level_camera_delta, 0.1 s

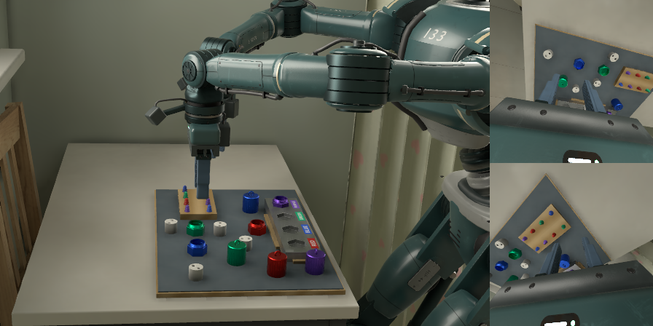R -38 503 1505, 1 100 0, 33 0 94, 40. L -52 470 1197, 0 100 0, -13 0 99, 45. Base. Camera 622, 2 33 94, 100 -5 0

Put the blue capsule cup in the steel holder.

R466500520500498501500 L498530508500500500500 B500500500
